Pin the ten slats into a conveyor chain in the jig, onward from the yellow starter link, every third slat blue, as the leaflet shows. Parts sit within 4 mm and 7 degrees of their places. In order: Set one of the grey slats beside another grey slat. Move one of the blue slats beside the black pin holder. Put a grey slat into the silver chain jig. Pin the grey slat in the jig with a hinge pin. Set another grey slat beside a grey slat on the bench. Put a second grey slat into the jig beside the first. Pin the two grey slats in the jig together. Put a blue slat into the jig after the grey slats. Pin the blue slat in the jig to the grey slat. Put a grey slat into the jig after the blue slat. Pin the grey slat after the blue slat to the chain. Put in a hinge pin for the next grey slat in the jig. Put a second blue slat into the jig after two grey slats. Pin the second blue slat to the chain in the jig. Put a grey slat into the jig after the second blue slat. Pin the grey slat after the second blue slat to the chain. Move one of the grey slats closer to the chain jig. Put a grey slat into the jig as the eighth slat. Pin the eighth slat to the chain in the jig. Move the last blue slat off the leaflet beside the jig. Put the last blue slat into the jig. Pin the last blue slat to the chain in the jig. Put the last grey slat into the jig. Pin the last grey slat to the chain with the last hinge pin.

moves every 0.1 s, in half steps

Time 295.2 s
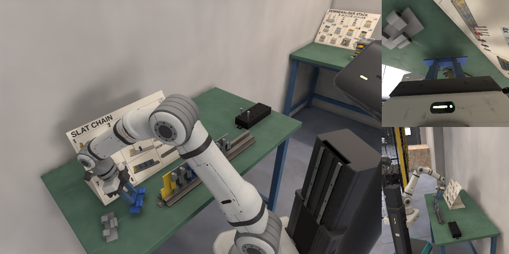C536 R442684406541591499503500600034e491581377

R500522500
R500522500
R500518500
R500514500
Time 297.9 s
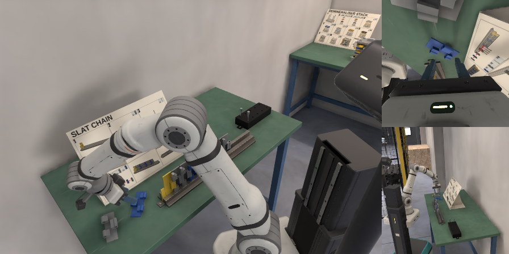C536 R441677403536585538434495575048e496576366

R502494484508436492488
R502494484508436492500
R502496484508436492500
R500502485508442492500
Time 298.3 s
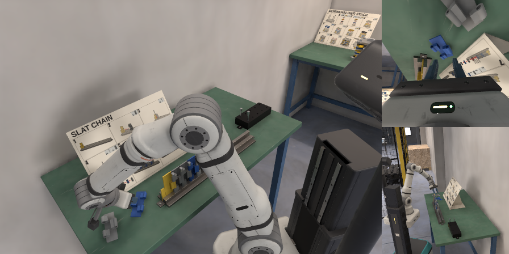C536 R442676399516580558405497531036e504572360

R499508489508450492500
R499510498505462495500
R498510501503472497500
R499508504501484498500
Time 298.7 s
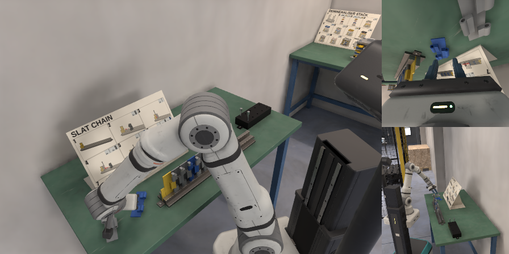C536 R441678398504577563400499507036e508570358

R499506502501492498500
hold
R500502500
hold
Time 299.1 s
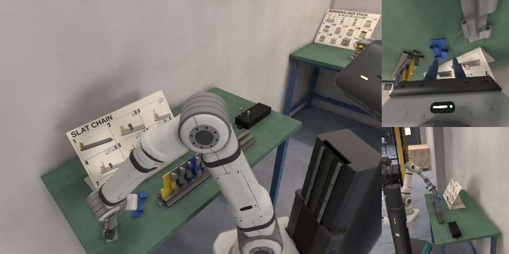C536 R441679399502577564400500503036e508570358

hold
hold
R501512513
R500526525502498501500
R500534531
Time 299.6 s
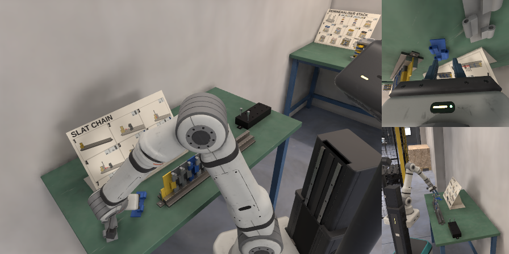C536 R441681401502577564400500503036e506571359

R500534529
R501530525
R501526521
R500518515
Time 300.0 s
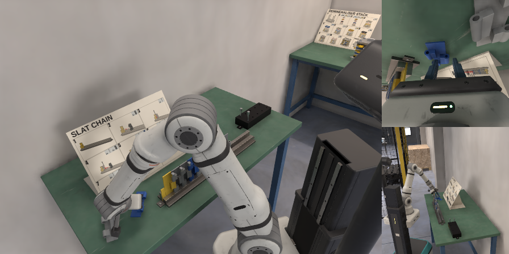C536 R441688407501577564400500502036e501573362

R501512511
hold
hold
R500500500500500500464
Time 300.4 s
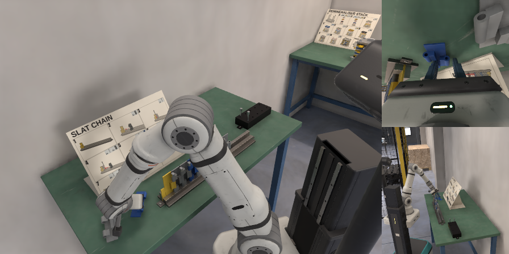C536 R441690408501577564400500502036e500574362

R500500500
hold
hold
hold
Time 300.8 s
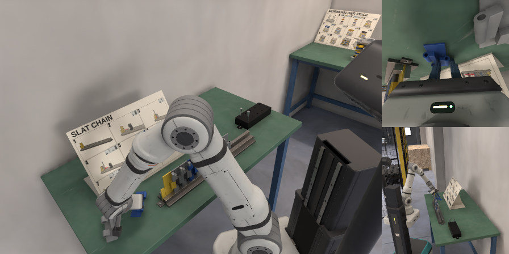C536 R441690408502577564400500502022e500574362

hold
R500480500
R500456500
R506432502
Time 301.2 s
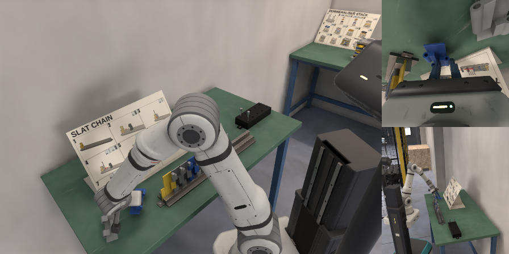C536 R441684408501577564400500502022e503572362

R511416505
R522396512
R537384518
R549382526
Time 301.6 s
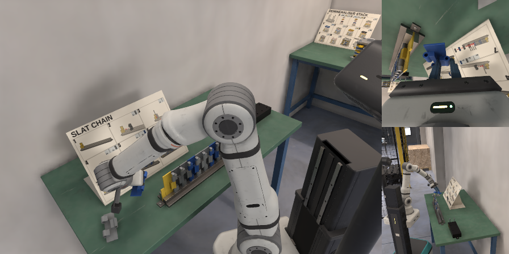C536 R447662411501577564400500502022e520567360

R560390531
R578410542
R595430548502504501500
R606452553496516514500
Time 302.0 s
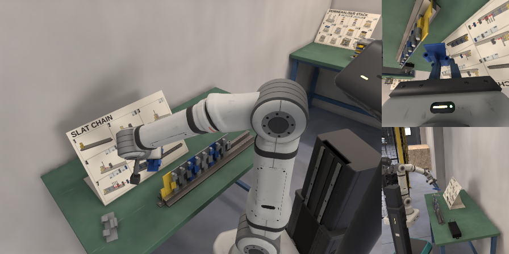C536 R464644420501577564400498504022e543564356

R608466554490528528500
R606478553488538538500
R600486550487544542500
R593492546484546543500
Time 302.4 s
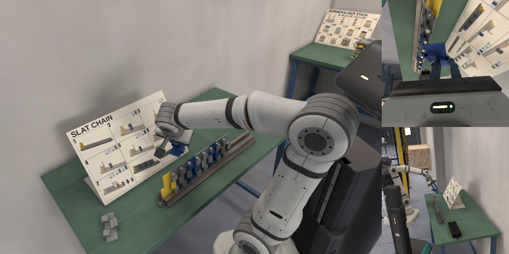C536 R486640431495583556409473533022e559566345

R589496545484546545500
R586498544484546545500
R584500543484548545500
R581502545484548545500
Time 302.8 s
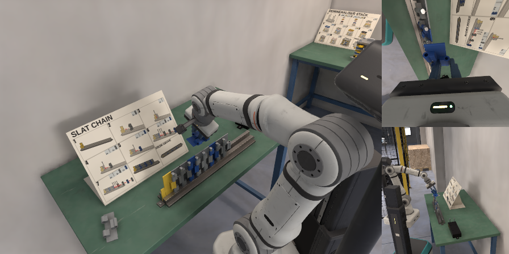C536 R502639439485586549434455560022e556568332

R579502544484546545500
R578504542484546543500
R578506542484546543500
R578508542484546545500
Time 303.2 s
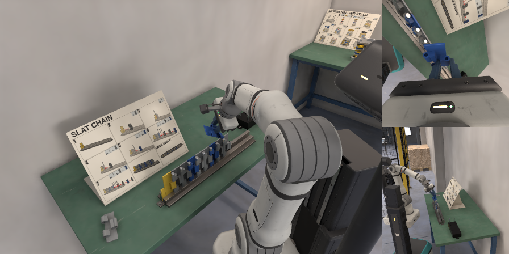C536 R520640449470584545481449584022e545567332

R579510544484546545500
R579514544484546545500
R579520544484544543500
R578528542484544543500
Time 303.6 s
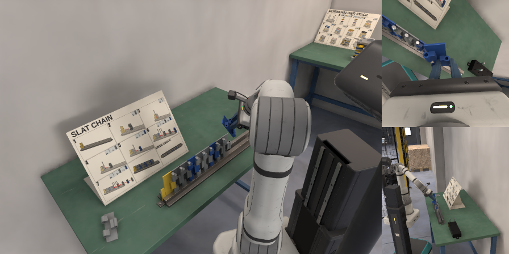C536 R537644459458578547525461588022e540565345

R576540541484546545500
R568560541484546545500
R554576537484544543500
R532582534486538538500
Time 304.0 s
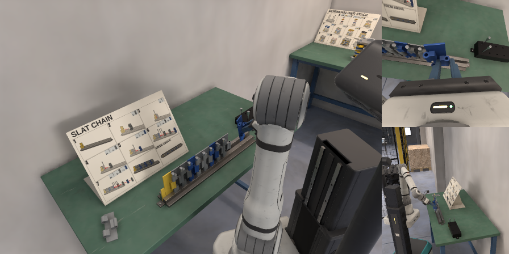C536 R550657467450569553562486577022e546564364

R513576530490532530500
R497556526492522521500
R487536519497512512500
R484522514499506504500
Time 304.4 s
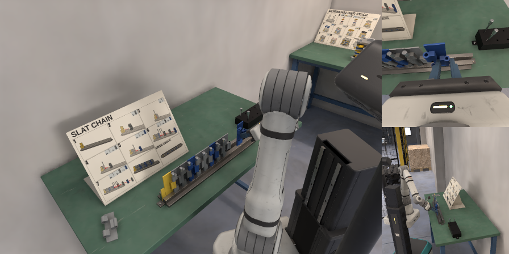C536 R549668472449564557573498568022e551567377

R487514509
R493508504
hold
hold
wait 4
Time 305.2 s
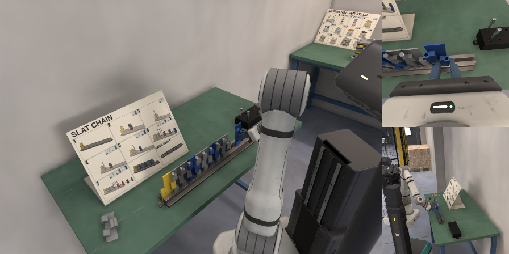C536 R548669473449565557574499568022e552567378

R488504505499498504500
R477508508
R477510510499498504500
R481508509
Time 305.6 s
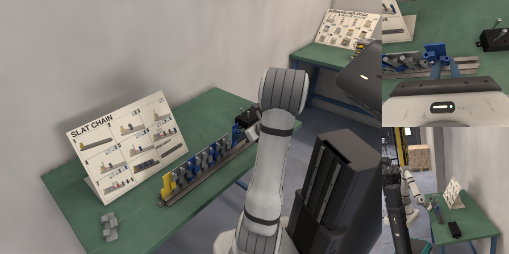C536 R544671475447564556573501568022e552568381

R490508508
R495512503
R498516501
R498522499
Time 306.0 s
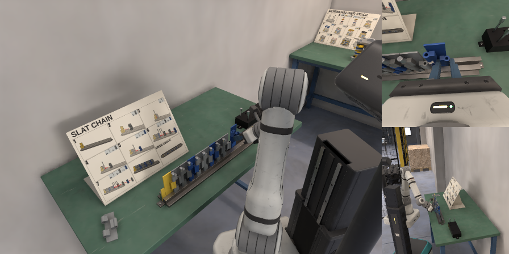C536 R543673475447564556573501569022e552568383

R498522499
R496520499
R495512497
R493504494
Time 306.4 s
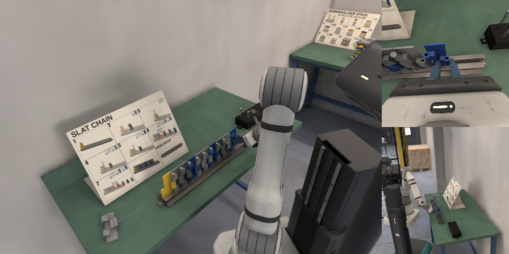C536 R543677475447564556573501569022e553569386

R488500491
R487500488
R488498491
R491498494
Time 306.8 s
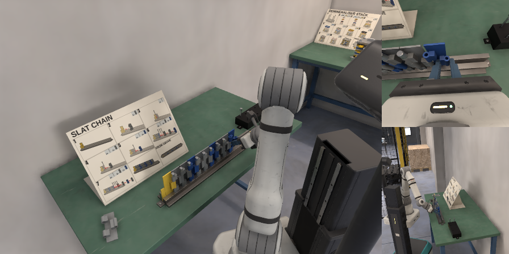C536 R540677473447564556573501569022e552569384

R495500497
R497500497
hold
hold
R500500500500500500510
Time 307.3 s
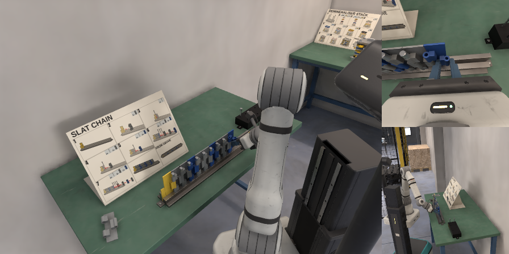C536 R540677472447564556573501569022e552568384

R500500500500500500508
hold
hold
hold
hold
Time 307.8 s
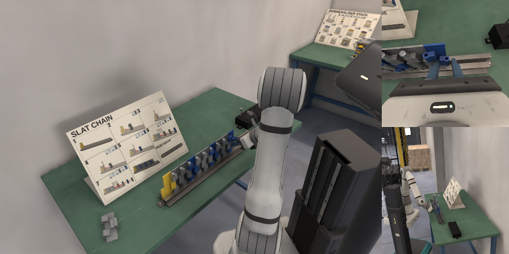C536 R540677472447564556573501569030e552568384

R511486489
R523472475
R537460464498502499500
R547456465496506501500
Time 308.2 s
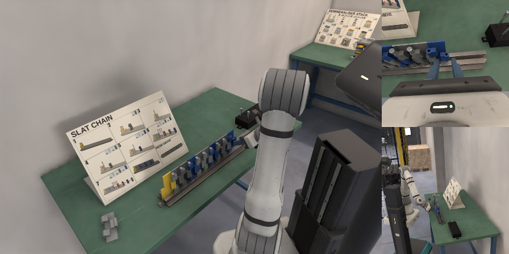C536 R544672468447564556573501568030e551567377

R565456489489504503500
R577462523482498505500
R562470571475486500500
R535472601471476492500
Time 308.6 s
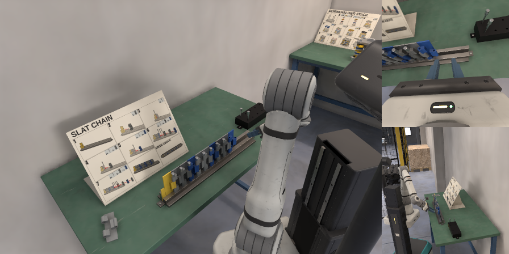C536 R557665469446568550573509568030e555568380

R515474612467474483500
R511478611467478477500
R510478608469486469500
R508480610471492461500
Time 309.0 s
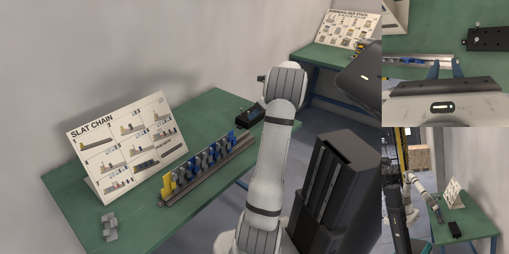C536 R561659495452586519562517577030e559577402

R500480614477500456500
R491484616481506454500
R479492608487510455500
R471506594492510461500
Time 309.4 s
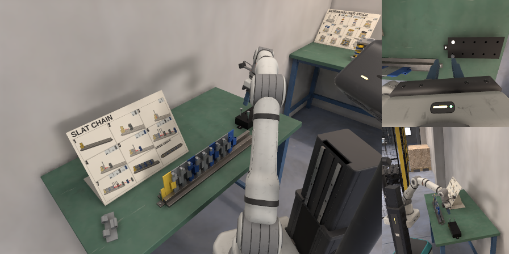C536 R559656519483598505568508573030e554591424

R476524560494510469500
R489538526491508481500
R498530506494506490500
R501520502
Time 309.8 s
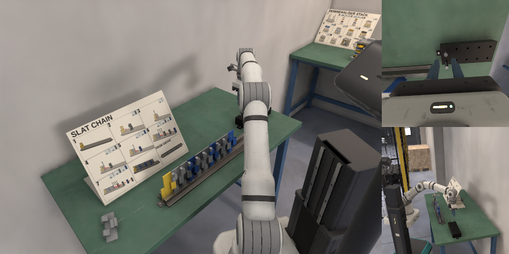C536 R556662527500600500573500568030e549602434

R500508500500500500500
hold
R500502500
hold
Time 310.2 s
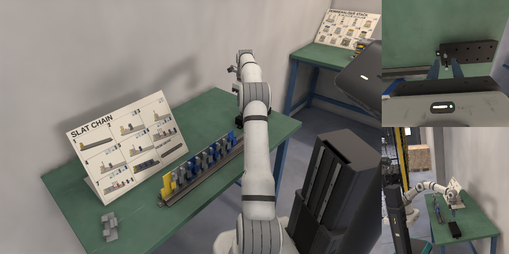C536 R556663527500600500573500568030e549602435

hold
hold
R500514500
R498528501
R498534501
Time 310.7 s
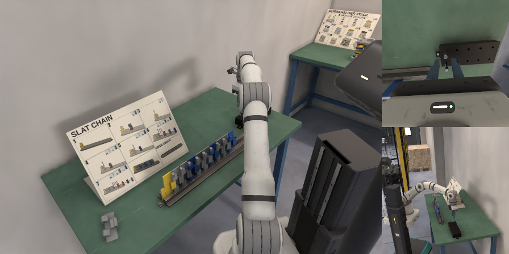C536 R556666527500600500573500568030e549602435

R500530500
R500524500
R500518500
R500510500
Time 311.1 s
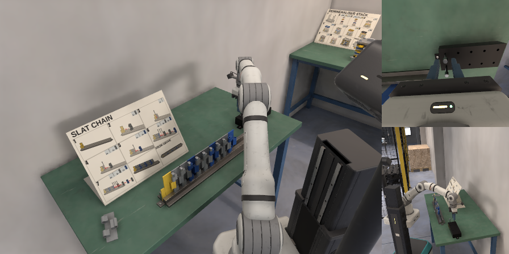C536 R556672527500600500573500568030e549603435

R500502500
hold
R500500500500500500470
R500500500
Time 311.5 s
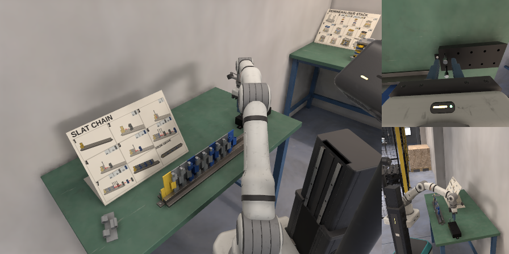C536 R556672527500600500573500568030e549603435

hold
hold
hold
hold
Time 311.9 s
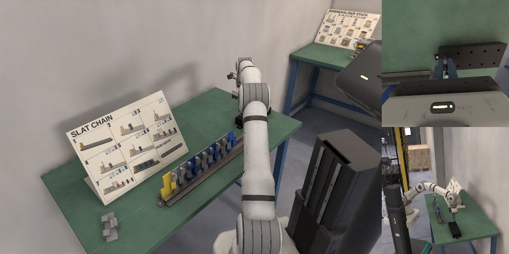C536 R556672527500600500573500568011e549603435

hold
hold
R500480500
R500460500
R500446500
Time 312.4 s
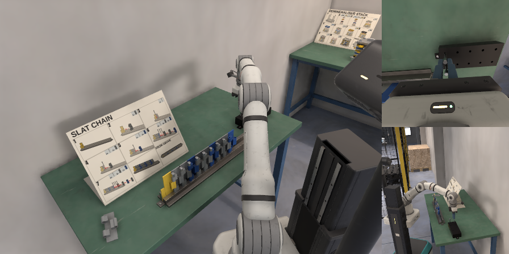C536 R556668527500600500573500568011e549602435

R499440498
R499430498
R498420493
R495404482
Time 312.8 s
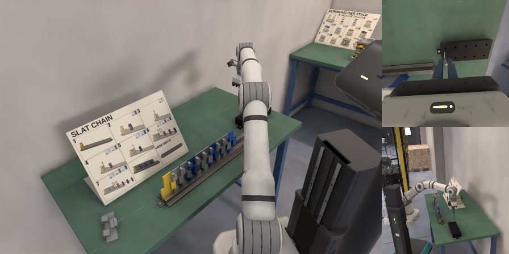C536 R556653526500600500573500568011e549601434

R489394464
R480404435
R473426410
R467452392
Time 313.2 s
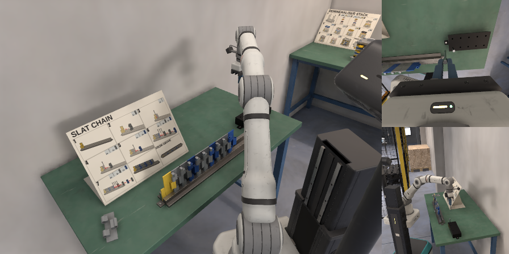C536 R552634514500600500573500569011e547589422

R465472385
R464490380
R463496378
R463500378
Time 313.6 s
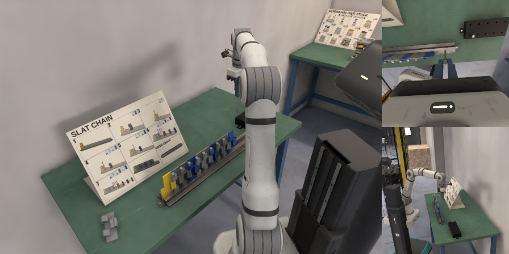C536 R545631489500600500573500568011e543572396

R465502383
R468510396
R473520416500502500500
R480528453
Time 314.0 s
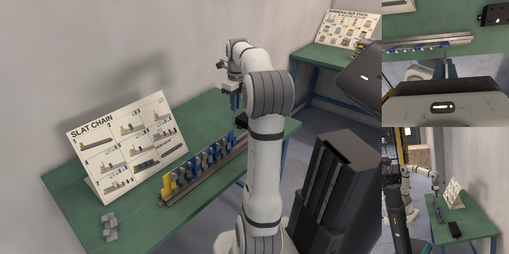C536 R538633466500600501573499568011e542566374

R484530483
R489526501
R493516504
R497506503
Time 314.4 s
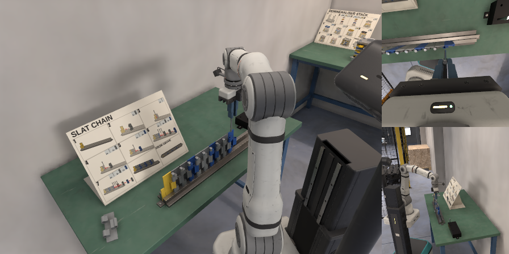C536 R536639464500600500574500568011e541565373

hold
hold
hold
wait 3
R496516501498498499500
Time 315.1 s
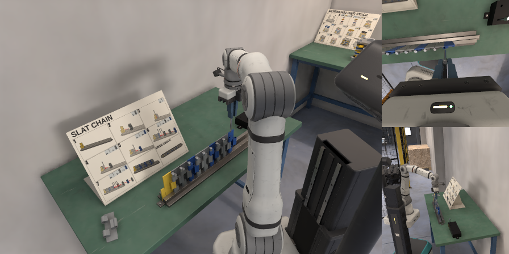C536 R536639465500600501574500568011e541566373

R493532502498498501500
R496536501
R498526499
R501522498
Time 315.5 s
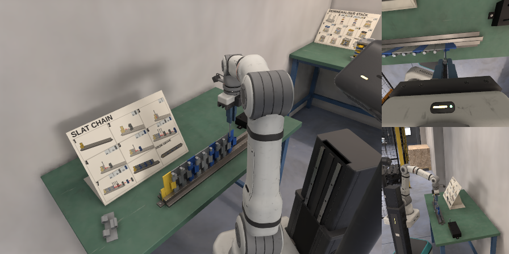C536 R535645465499600499573501568011e541566375

R500524500
R500528500
R498534499
R498542499
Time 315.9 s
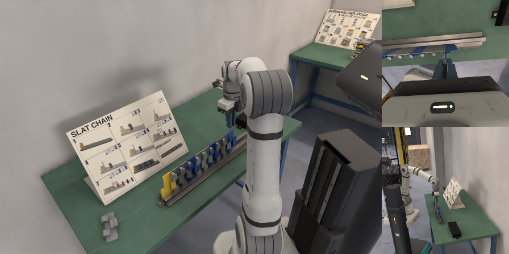C536 R535652465499600499573501568011e541566377

R501546498
R501546498
R499542498
R498534499
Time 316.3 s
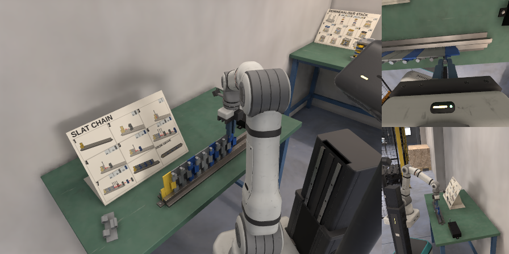C536 R535661465499600500573501568011e541567379

R500526500
R500516500
R500508500
hold
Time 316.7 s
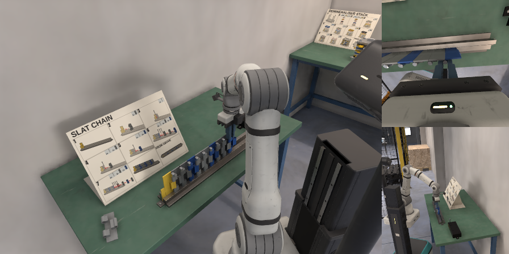C536 R535665465499600500573501568011e541567381

hold
R500502500500500500512
hold
hold
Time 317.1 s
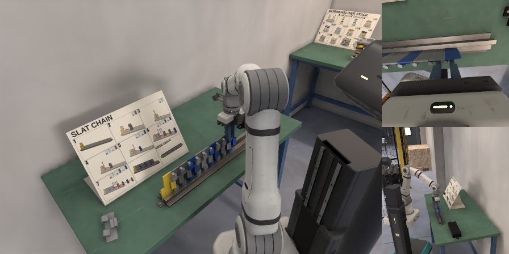C536 R535665465499600500573501568023e541567381

hold
hold
hold
R500480500
R499460498
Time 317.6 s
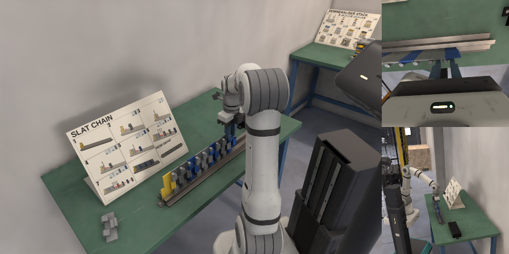C536 R535664465499600499573501568023e541567381

R489442493
R473440484500500500513
R439464465
R407492446
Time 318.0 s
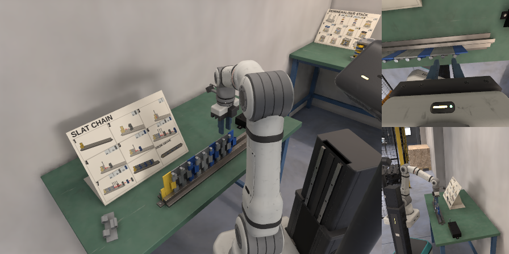C536 R526653459499600500573500568035e540566374

R391508435
R387510434498500499500
R388510432496502499500
R388510432494504498500
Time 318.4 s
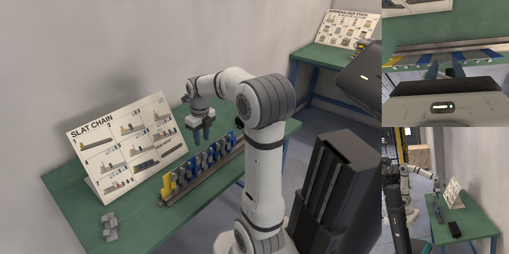C536 R503655445501600499574500568036e538565367

R390510431490506497500
R390510431485510494500
R388510430482512491500
R389508428480514490500
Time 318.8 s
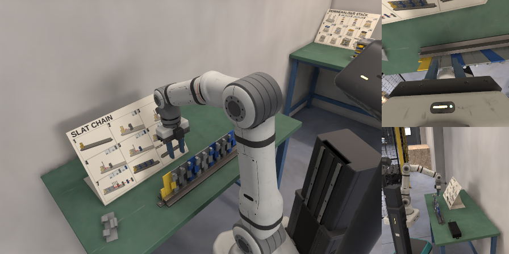C536 R480657430507599488578502562036e532565369

R391510427478514488500
R391510427478516488500
R389512428478516488500
R389512428478516490500
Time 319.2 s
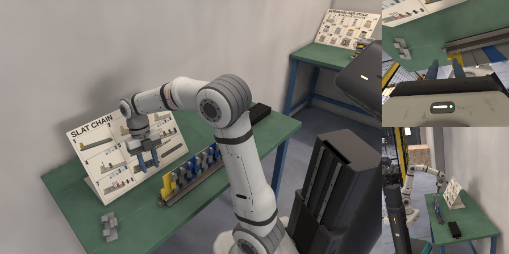C536 R457659414514595473585502553036e519569376

R389514428478516490500
R391518429478516488500
R393528430478514488500
R400538434480514490500
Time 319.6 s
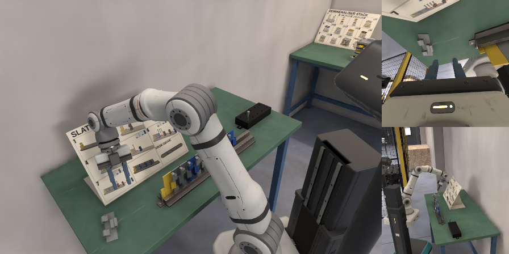C536 R437662401519590460590501544036e501576381

R422550444484512491500
R448558455487510494500
R473556470490508497500
R492544483494504498500
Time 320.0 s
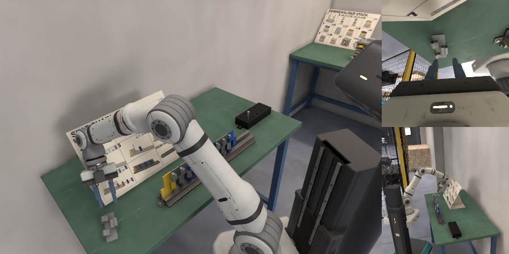C536 R425674391520584450593500537036e489584383

R502528492
R503518495
R501510498
hold
